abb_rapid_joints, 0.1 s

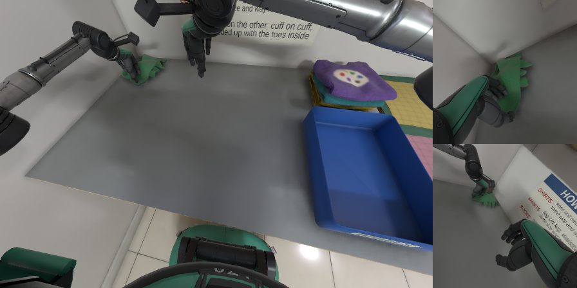R joints 108 14 -81 93 60 -69 50, 567 129 176, 13 8 -99, 84 53 15, 36, tips 15 21 125, 21 72 126, 4 72 125, -13 73 121, -28 75 109. L joints 87 53 -68 60 59 -56 30, 717 456 37, 5 1 -100, -94 -33 -4, 39, tips 15 -20 125, 21 -74 126, 4 -74 125, -13 -75 122, -28 -76 109. Torso joints 149. Base. Head 9 43. Camera 187 12 392, 53 11 -84, 15 -99 -4
T_ROB_R: MoveAbsJ [107.9,14.2,-81.1,92.6,59.5,-68.6,50.4], vmax, fine, tool0;
T_ROB_R: g_MoveTo 35.8;
T_ROB_R: Set_thumb [14.9,21.4,124.5];
T_ROB_R: Set_index [20.7,72.3,125.8];
T_ROB_R: Set_middle [4.0,72.2,125.4];
T_ROB_R: Set_ring [-12.6,72.7,121.5];
T_ROB_R: Set_little [-27.8,75.2,109.3];
T_ROB_L: MoveAbsJ [87.1,52.7,-68.3,60.2,58.8,-55.6,30.4], vmax, fine, tool0;
T_ROB_L: g_MoveTo 39.0;
T_ROB_L: Set_thumb [15.0,-19.8,124.6];
T_ROB_L: Set_index [21.3,-73.8,125.5];
T_ROB_L: Set_middle [4.2,-73.8,125.2];
T_ROB_L: Set_ring [-12.7,-74.6,122.0];
T_ROB_L: Set_little [-27.5,-76.4,109.5];
Set_torso [149.3];
Set_base [0.0,0.0,0.0];
Set_head [8.7,43.0];

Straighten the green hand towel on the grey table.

T_ROB_R: g_MoveTo 35.4;
T_ROB_R: Set_thumb [15.2,21.6,124.9];
T_ROB_R: Set_index [20.6,72.4,125.9];
T_ROB_R: Set_middle [4.0,72.0,125.4];
T_ROB_R: Set_ring [-12.6,72.6,121.5];
T_ROB_R: Set_little [-27.8,75.1,109.3];
T_ROB_L: MoveAbsJ [85.3,52.0,-68.6,59.3,57.2,-53.2,32.0], vmax, fine, tool0;
T_ROB_L: g_MoveTo 38.9;
T_ROB_L: Set_thumb [15.0,-19.7,124.6];
T_ROB_L: Set_index [21.4,-73.3,125.7];
T_ROB_L: Set_middle [4.2,-73.6,125.1];
T_ROB_L: Set_ring [-12.8,-74.4,122.0];
T_ROB_L: Set_little [-27.6,-76.6,109.5];
Set_head [8.5,43.0];
